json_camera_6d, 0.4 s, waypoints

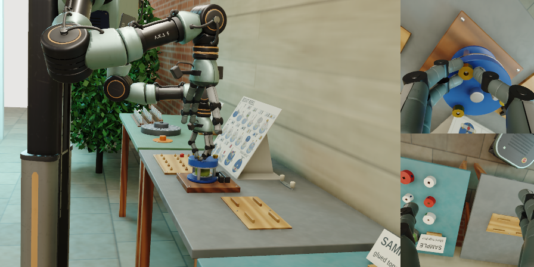R 5 -26 1119, -4 98 18, -47 -18 87, 126, tips 0 -75 146, 12 74 147, -12 74 147. L 0 81 1776, -7 98 17, -77 -17 61, 12, tips 0 16 145, 12 -13 147, -12 -13 146. Base. Camera 519, 7 -98 -18
{"right": {"position": [0.005, -0.026, 1.119], "rotation": [-0.882, 0.045, -0.469, -0.469, -0.177, 0.865], "gripper": 0.126, "thumb": [0.000, -0.075, 0.146], "index": [0.012, 0.074, 0.147], "middle": [-0.012, 0.074, 0.147]}, "left": {"position": [0.000, 0.081, 1.776], "rotation": [-0.629, 0.091, -0.772, -0.774, -0.166, 0.611], "gripper": 0.012, "thumb": [0.000, 0.016, 0.145], "index": [0.012, -0.013, 0.147], "middle": [-0.012, -0.013, 0.146]}, "base": [0.000, 0.000, 0.000]}

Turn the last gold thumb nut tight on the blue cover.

{"right": {"position": [0.005, -0.026, 1.119], "rotation": [-0.882, 0.044, -0.469, -0.469, -0.177, 0.866], "gripper": 0.126, "thumb": [0.000, -0.075, 0.146], "index": [0.012, 0.074, 0.147], "middle": [-0.012, 0.074, 0.147]}, "left": {"position": [-0.001, 0.081, 1.776], "rotation": [-0.107, 0.166, -0.980, -0.992, -0.091, 0.093], "gripper": 0.020, "thumb": [0.000, 0.020, 0.145], "index": [0.012, -0.016, 0.147], "middle": [-0.012, -0.016, 0.147]}, "base": [0.000, 0.000, 0.000]}
